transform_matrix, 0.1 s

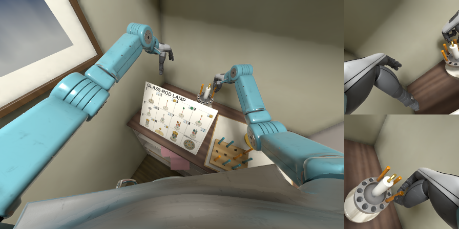R 599 -351 202, 1 2 -100, 100 -3 1, 3, tips 15 34 124, 16 58 126, 7 45 63. L 656 -57 355, 10 -11 -99, -80 58 -15, 96, tips 15 12 123, 21 -106 124, 4 -106 125. Base. Camera 99 -10 701, 57 -8 -82, -14 -99 0
right matrix: 0.034 0.999 0.011 0.599 0.999 -0.034 0.017 -0.351 0.017 0.011 -1.000 0.202; gripper: 0.003; thumb: 0.015 0.034 0.124; index: 0.016 0.058 0.126; middle: 0.007 0.045 0.063
left matrix: -0.590 -0.801 0.103 0.656 -0.807 0.580 -0.112 -0.057 0.030 -0.149 -0.988 0.355; gripper: 0.096; thumb: 0.015 0.012 0.123; index: 0.021 -0.106 0.124; middle: 0.004 -0.106 0.125
base: 0.000 0.000 0.000

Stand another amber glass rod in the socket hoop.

right matrix: 0.035 0.999 0.011 0.598 0.999 -0.035 0.017 -0.351 0.017 0.010 -1.000 0.202; gripper: 0.005; thumb: 0.015 0.033 0.124; index: 0.016 0.059 0.125
left matrix: -0.590 -0.801 0.103 0.655 -0.807 0.580 -0.112 -0.057 0.030 -0.149 -0.988 0.356
